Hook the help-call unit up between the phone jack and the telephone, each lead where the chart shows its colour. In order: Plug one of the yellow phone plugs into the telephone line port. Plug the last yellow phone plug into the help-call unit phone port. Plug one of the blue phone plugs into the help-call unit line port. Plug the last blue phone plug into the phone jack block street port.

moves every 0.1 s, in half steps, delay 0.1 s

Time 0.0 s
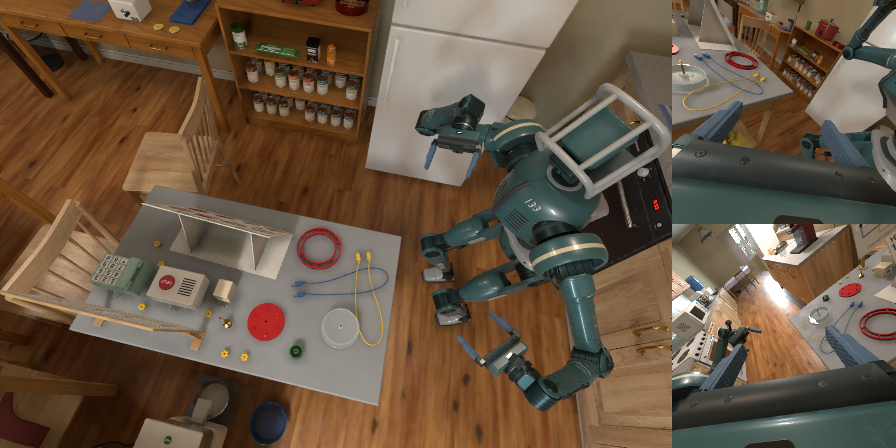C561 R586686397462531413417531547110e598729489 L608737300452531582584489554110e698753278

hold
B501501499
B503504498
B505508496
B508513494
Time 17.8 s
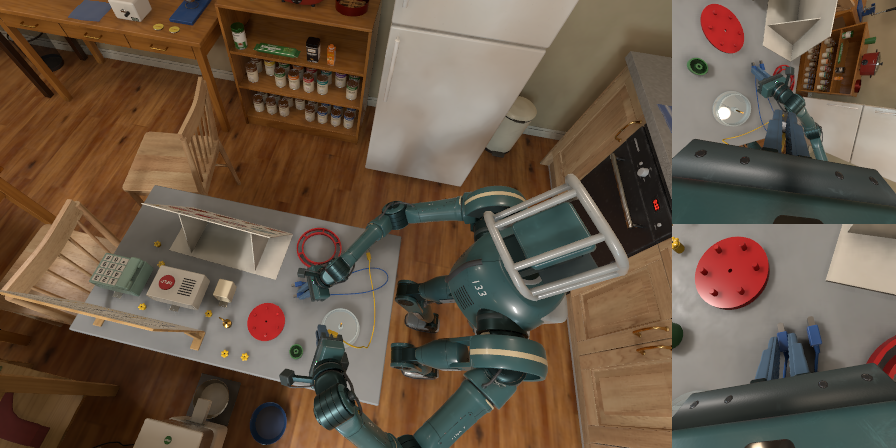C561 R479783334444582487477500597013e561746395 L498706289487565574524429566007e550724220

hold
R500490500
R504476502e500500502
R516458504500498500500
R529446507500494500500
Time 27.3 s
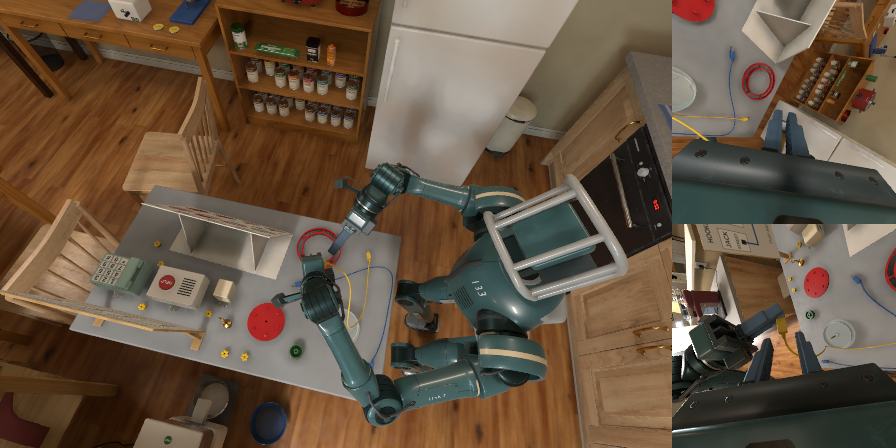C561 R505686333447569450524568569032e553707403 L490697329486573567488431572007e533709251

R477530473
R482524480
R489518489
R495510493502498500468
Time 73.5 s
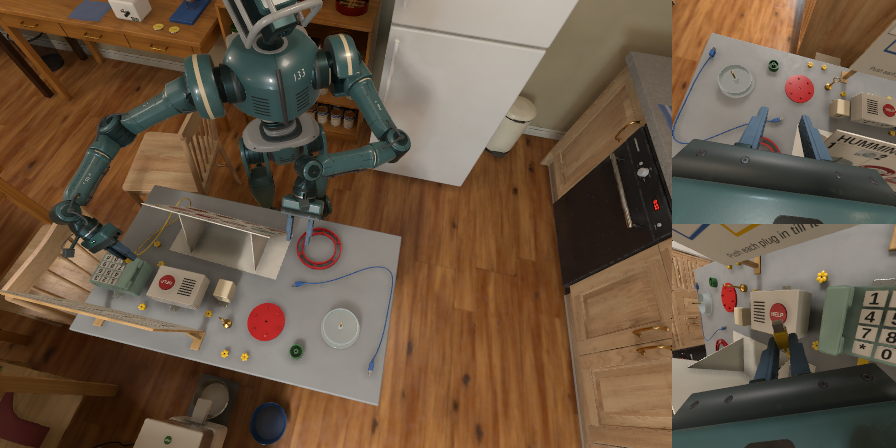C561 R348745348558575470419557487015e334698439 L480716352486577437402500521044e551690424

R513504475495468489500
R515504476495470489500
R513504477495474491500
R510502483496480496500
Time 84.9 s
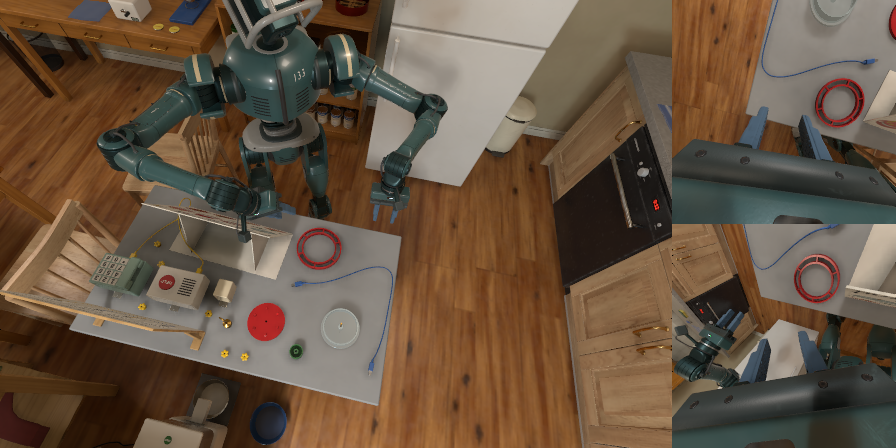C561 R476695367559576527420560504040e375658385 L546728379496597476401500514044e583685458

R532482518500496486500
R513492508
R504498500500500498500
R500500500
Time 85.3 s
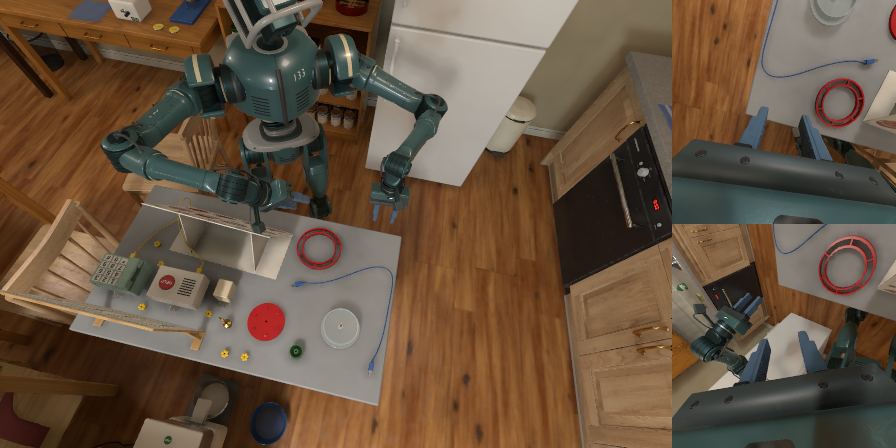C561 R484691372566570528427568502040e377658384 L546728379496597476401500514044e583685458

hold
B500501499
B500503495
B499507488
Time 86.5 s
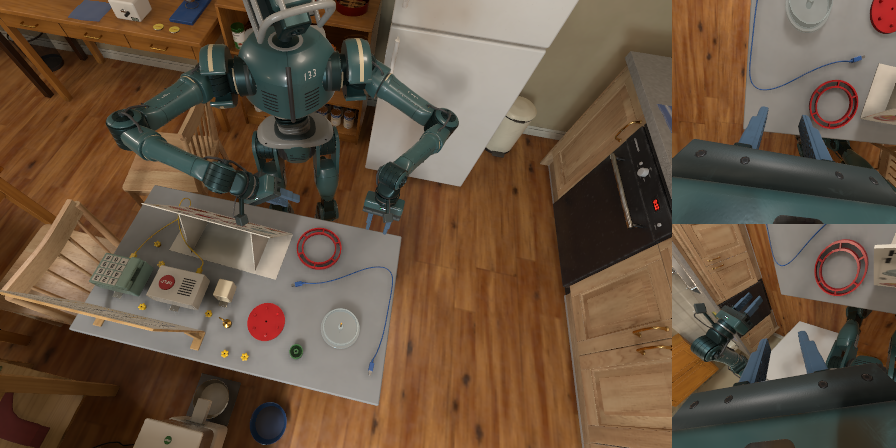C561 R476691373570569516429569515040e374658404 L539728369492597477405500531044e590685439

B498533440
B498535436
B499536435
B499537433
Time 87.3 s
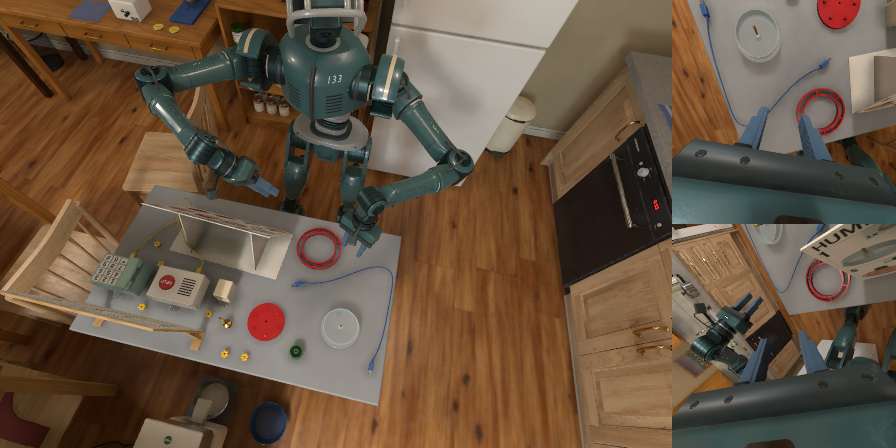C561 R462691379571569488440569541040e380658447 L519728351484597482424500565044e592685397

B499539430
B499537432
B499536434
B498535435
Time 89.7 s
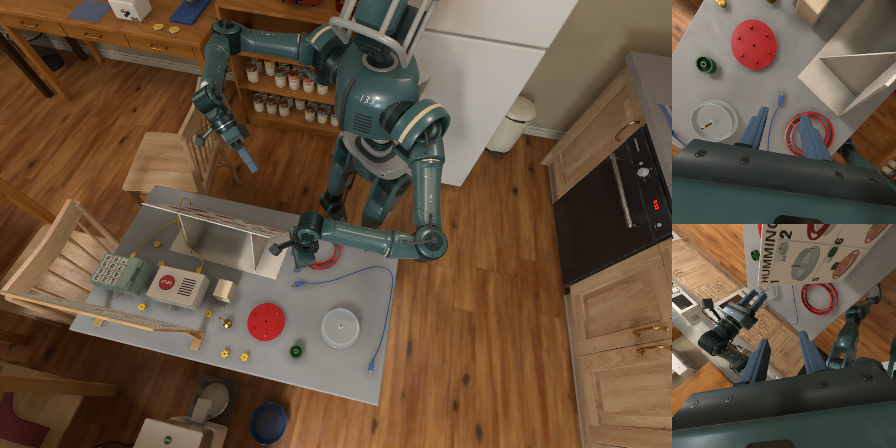C561 R448691398551569449474569568040e420658502 L477736343477597495476500597044e565688339

L492592499500502502500
L492592499
L490586499
L490578499500500500500
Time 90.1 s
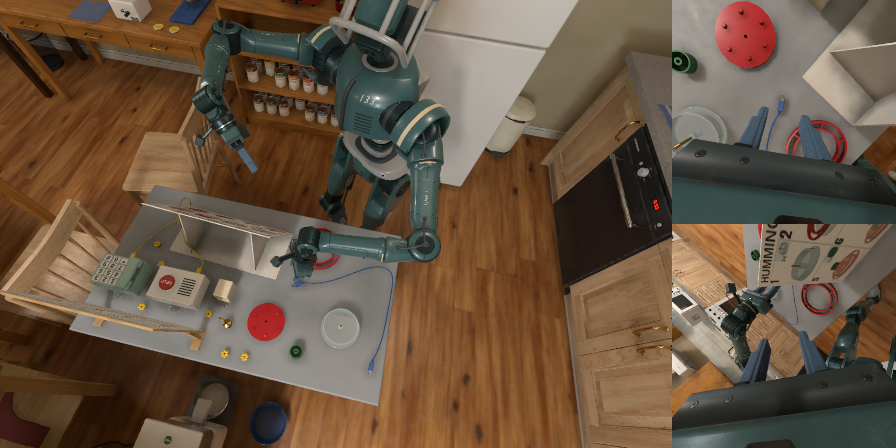C561 R448691398551569449474569568040e420658502 L476755343476597495477500597044e563696341

L490570497
L492558497
L492542499
L494524499
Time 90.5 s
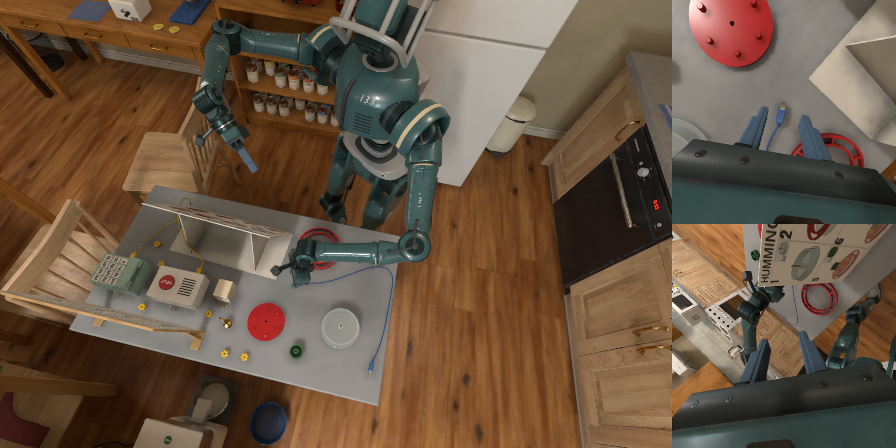C561 R448691398551569449474569568040e420658502 L474771342477597495477499597044e560702344

L496512500
L500504498
hold
hold
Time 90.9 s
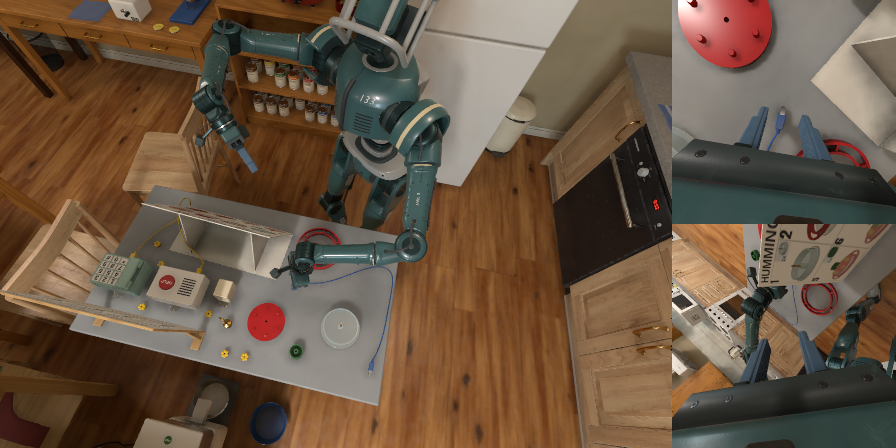C561 R448691398551569449474569568040e420658502 L473775342476597495477500597044e559704345

L500500500
L500502500500500500481
L498510500
L496520500
L494528499
L492532499
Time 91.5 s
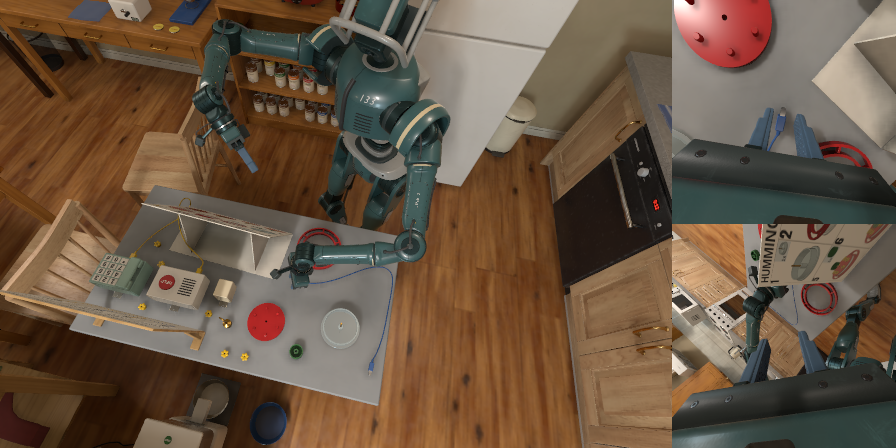C561 R448691398551569449474569568040e420658502 L473777342476597495477500597025e558704345

L492532499
L494528499
L496520500
L498512498498498500475
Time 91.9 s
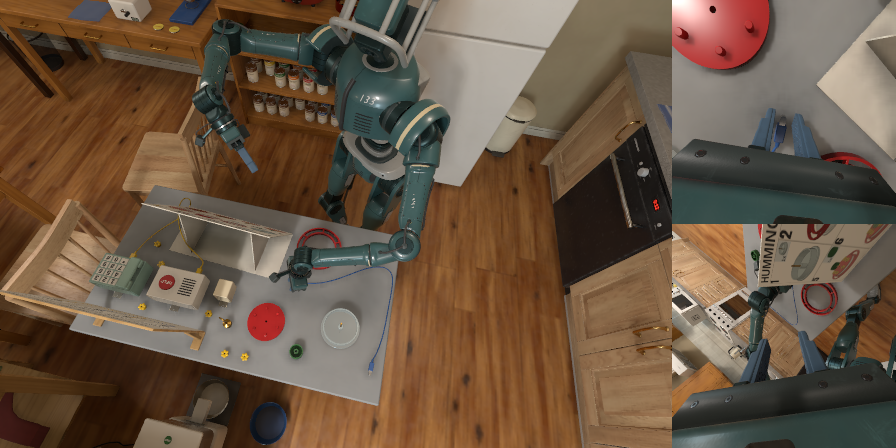C561 R448691398551569449474569568040e420658502 L471783342476597495477500597025e556707347

L498506500
hold
hold
L500500500
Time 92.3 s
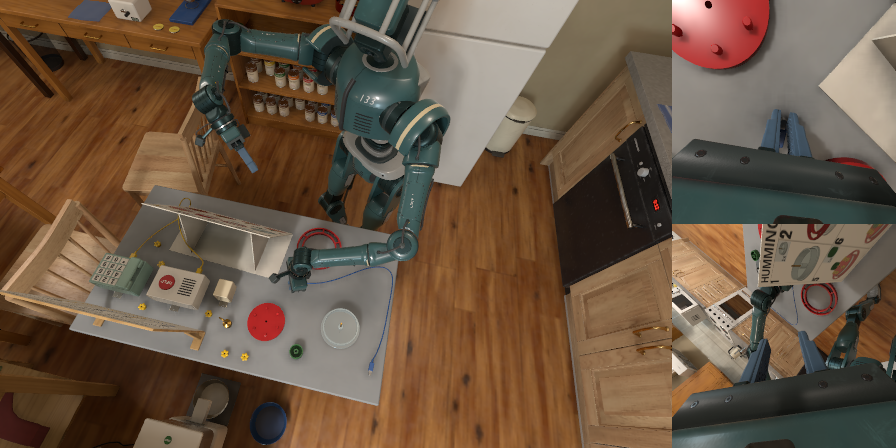C561 R448691398551569449474569568040e420658502 L471785342477597494476500597008e555708348

hold
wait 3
L500488500
L502474498502500500500
L508452499506498503500
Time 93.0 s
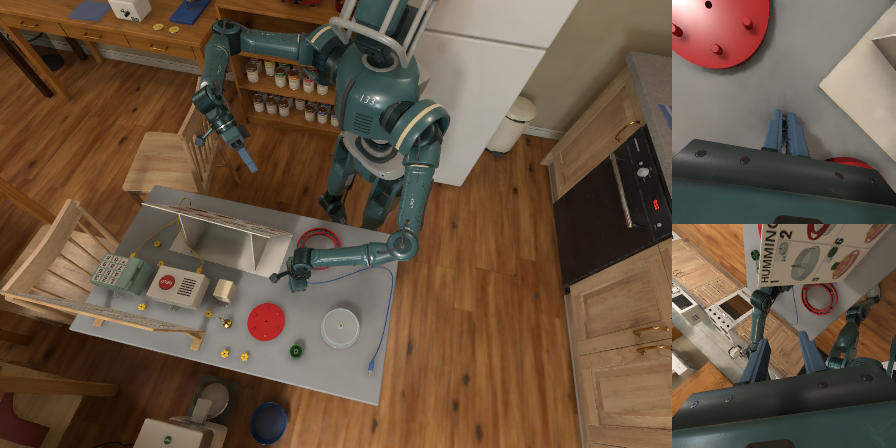C561 R448691398551569449474569568040e420658502 L471784342477597494476500597007e555708348

R502500498 L518434498508496503500
R514504487498500500500 L529418497514492504500
R529508473494498497500 L538410498520490504500
R550514455490496497500 L543402497521490507500
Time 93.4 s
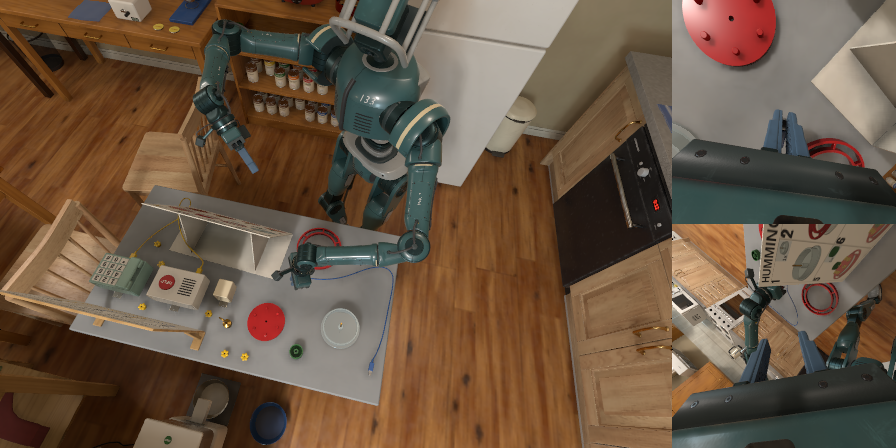C561 R449691397551569448475569568040e420658501 L474771341474597499473494596007e562702344

R563518441488496497500 L545402497521488507500e564452483
R572522432488496497500 L547400495521488507500
R577522428487498494500 L547400495523488507500
R579522429485498494500 L545400497523488507500
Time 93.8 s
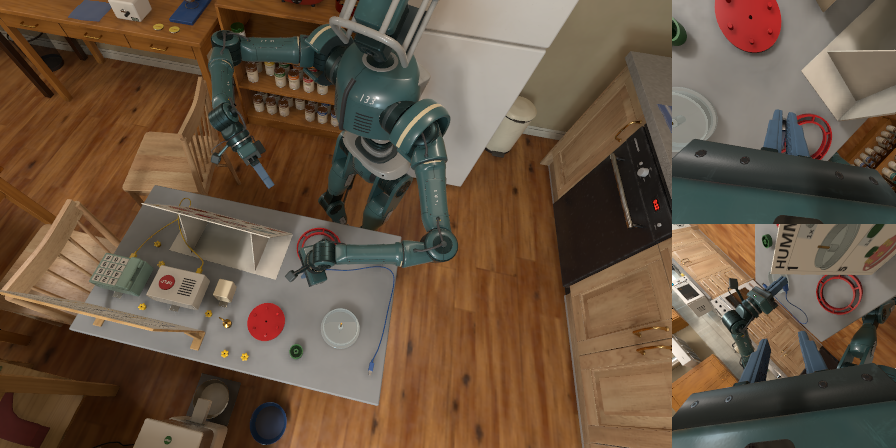C561 R462695385555563445475575561040e421661490 L484749341469594511465478591007e576692340

R579522429485496494500 L545400497523488507500
R577522428484496496500 L545402495521488507500
R577522426484496496500 L541406495519490506500
R575520430486496496500 L532424498516492504500
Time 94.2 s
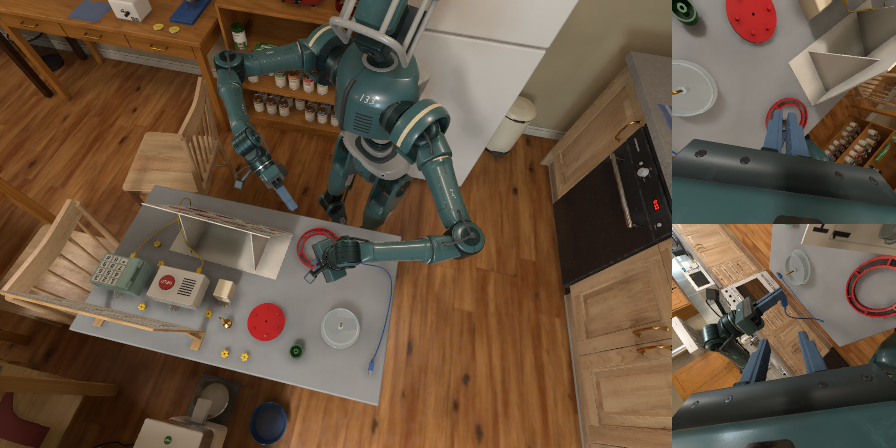C561 R479700369559555440476582552040e425667474 L494727340462590523459462583007e589684341

R570520436487498494500 L524444499512494503500
R557518446488498497500 L514466498508496503500
R543512461492498499500 L508484499
R525506475496500500500 L502494498
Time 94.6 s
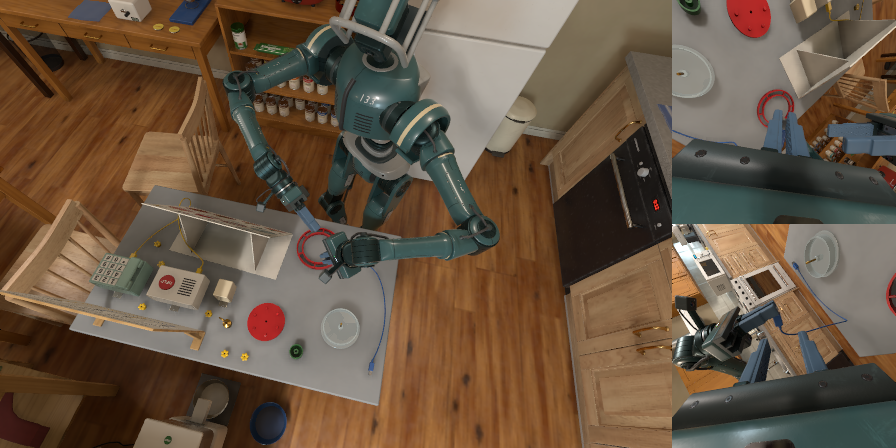C561 R495704356562547437478587543040e433674460 L500714339458586529456453577007e595679342

R512504487 L500498500
R502502496
hold
hold
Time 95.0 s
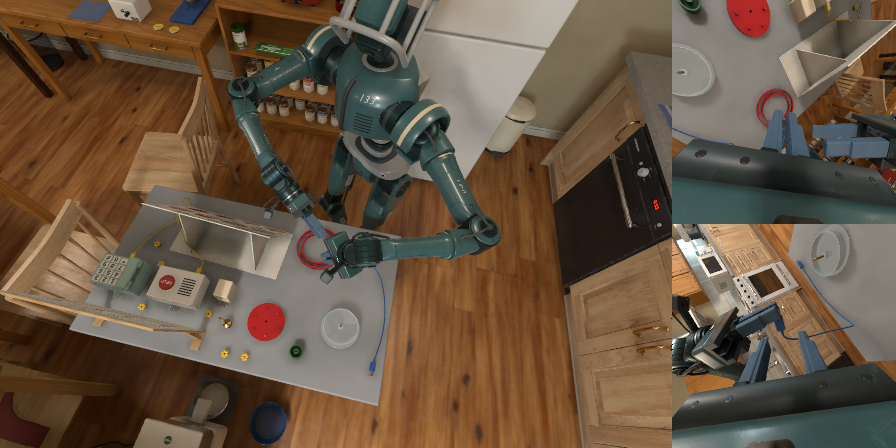C561 R498705352562546437478588542040e435675456 L500713339458586529456453576007e595679342

hold
hold
hold
hold
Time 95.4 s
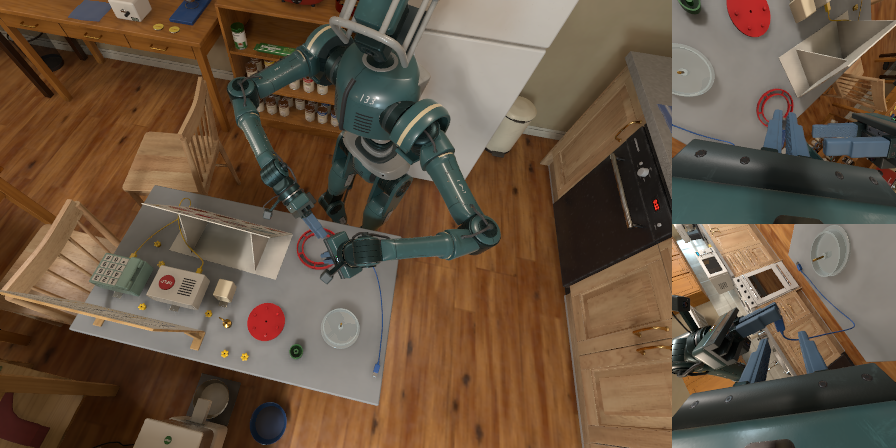C561 R498705352562546436478588542040e435675456 L500714339458586529456453576007e595679342

hold
hold
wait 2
R507504493500500500492
R514506486
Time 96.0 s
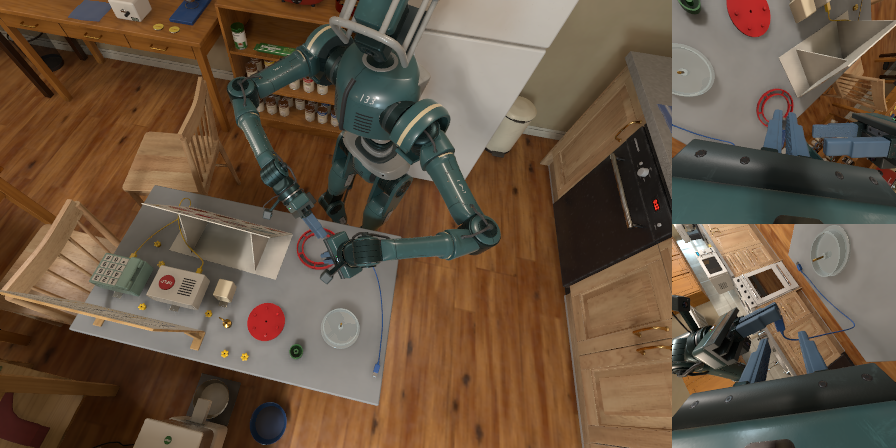C561 R498705352562546436478588542040e435675457 L500714339458586529456453576007e595679342

R525510479
R530512471
R530514469
R530514471
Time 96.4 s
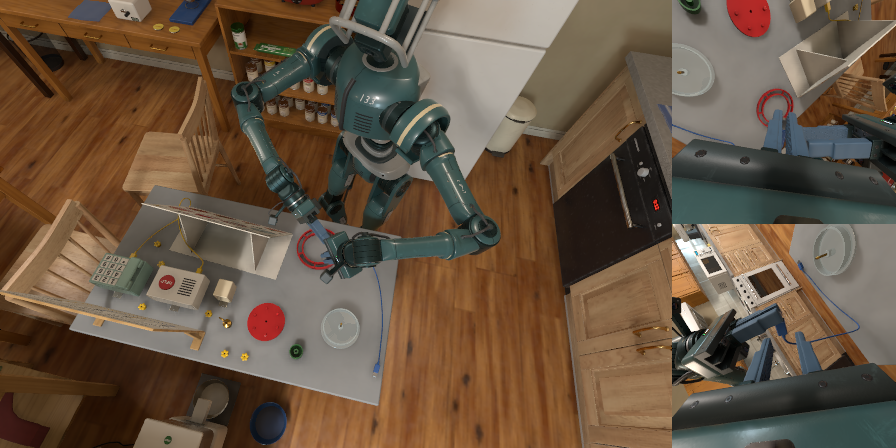C561 R503707348562546437478588542032e439676452 L500714339458586529456453576007e595679342

R525514477
R516512484498500500500
R509508489
R507504493500500500468
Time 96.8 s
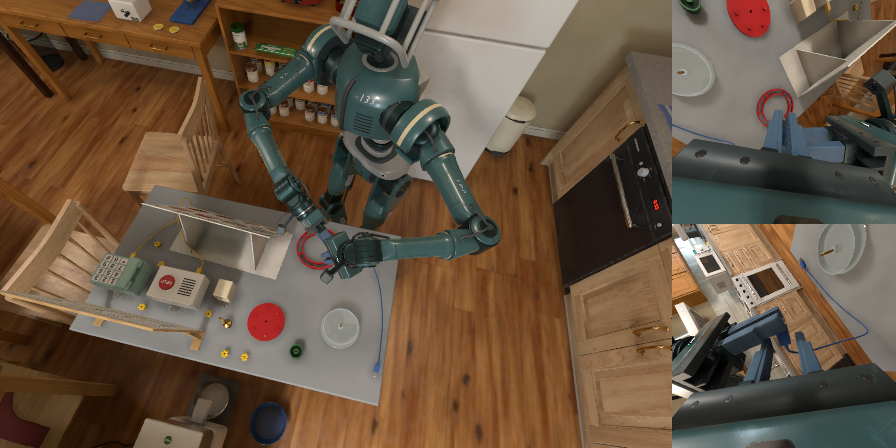C561 R508710343563545437478588542032e445678447 L500714339458586529456453576007e595679342

R504504496
R502502498
hold
hold
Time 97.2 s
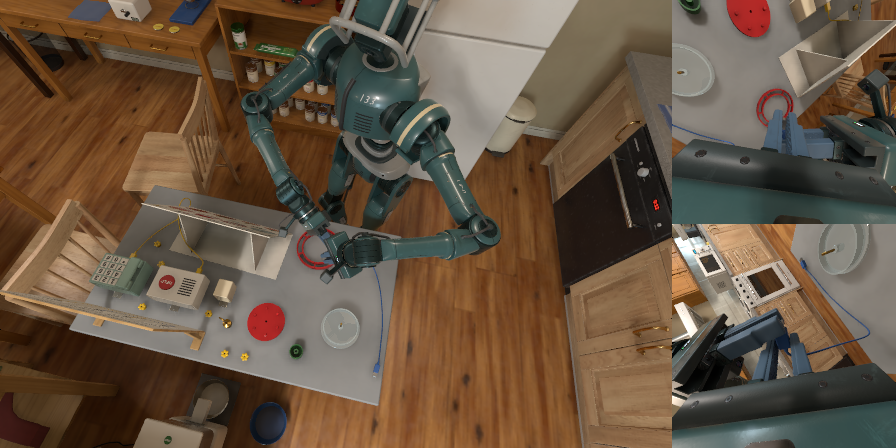C561 R509711342563546437478588542016e446679446 L500713339458586529456453576007e595679342

hold
hold
hold
L500500500500500500520
hold
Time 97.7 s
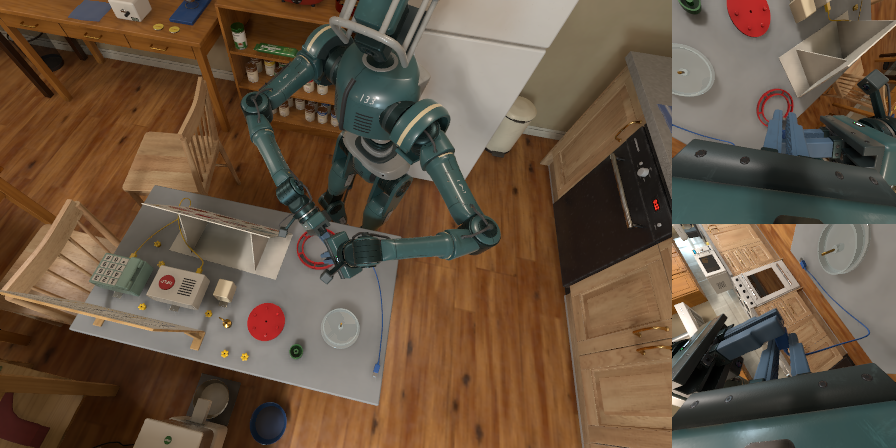C561 R509711342563546437478588542015e446679446 L500713339458586529456453576007e595679342

hold
hold
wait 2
L502496500
L507486495
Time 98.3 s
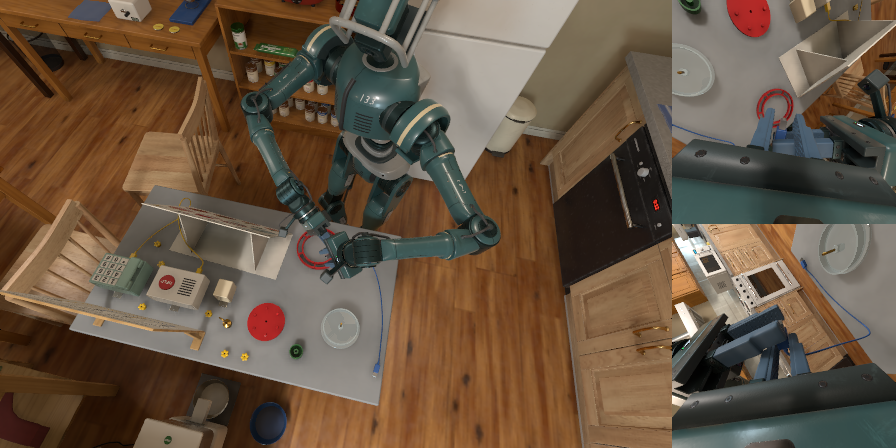C561 R509711341563545437478588542015e446679446 L500713339458586529456453576027e595679342

L514474487
L521466474498496498500
L525472459496492496500
L523494440493486495500
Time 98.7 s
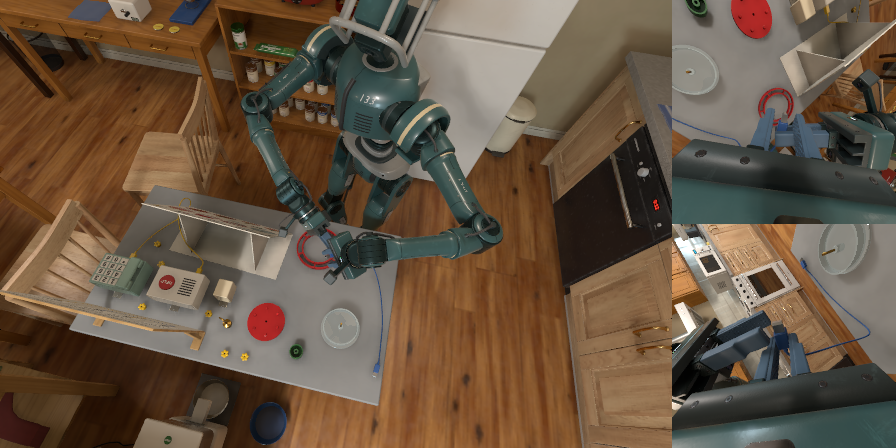C561 R509711341563545437478588542015e446679446 L503708336458586528455453576027e596677342

L519518424487480492500
L515538409485476488500
L514550401483472488500
L514556399481470488500
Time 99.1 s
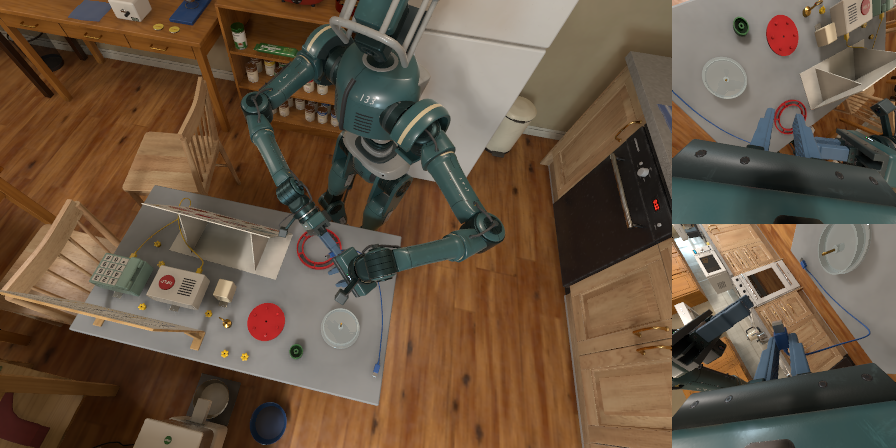C561 R509711341562545437478588542015e446679446 L507711320460591515442463572027e596677342

L516558397481470488500
R500500500 L514558397481470488500
L514556399482470486517
L516554399479470488500
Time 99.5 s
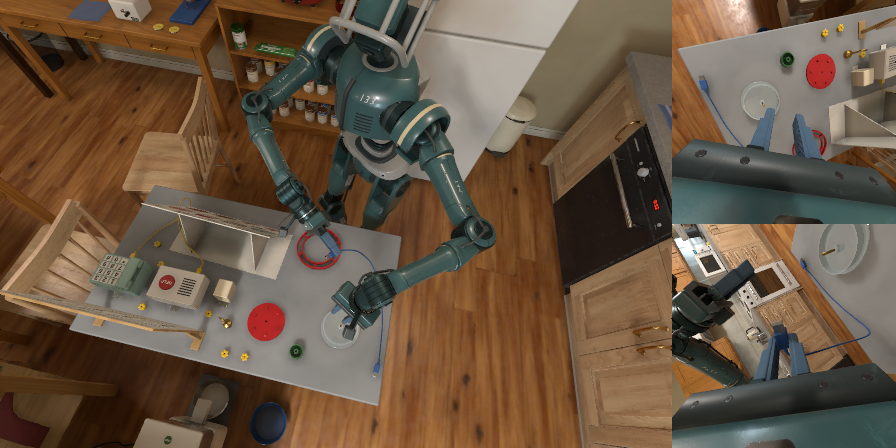C561 R509711341562546437478588542015e446679446 L511723298468595495424478561027e591680341

L521554406481472488500e465508492
L533556421483474490500
L547556439485480492500
L566558466491486493500
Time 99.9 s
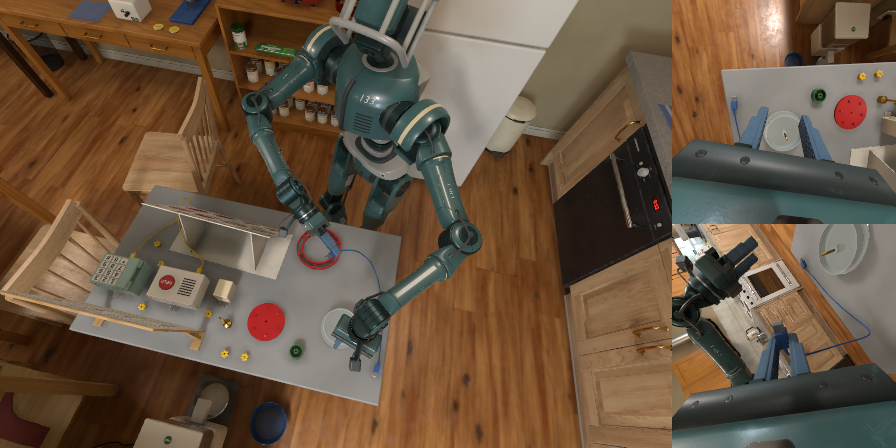C561 R509711341562545437478588542015e446679446 L516735278480595478412492546044e584683339

L580556483493490495500
L585558496494492497500
L583560500496494498500
L569566498498496498500
